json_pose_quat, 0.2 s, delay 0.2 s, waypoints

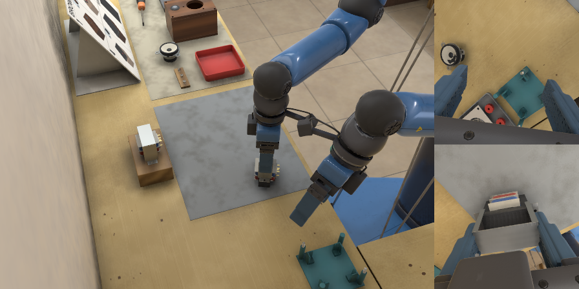R 518 -67 81, 0 0 -100, -57 -82 0, 69. L 563 152 181, 42 -6 -91, -84 -41 -36, 94. Camera 943 532 908, -30 -61 -73, -88 47 -2
{"right": {"position": [0.518, -0.067, 0.081], "rotation": [0.001, 0.955, -0.296, 0.000], "gripper": 0.069}, "left": {"position": [0.563, 0.152, 0.181], "rotation": [0.094, -0.816, 0.535, -0.195], "gripper": 0.094}}

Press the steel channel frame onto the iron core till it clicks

{"right": {"position": [0.518, -0.067, 0.071], "rotation": [0.002, 0.956, -0.293, -0.001], "gripper": 0.059}, "left": {"rotation": [0.091, -0.815, 0.540, -0.190]}}
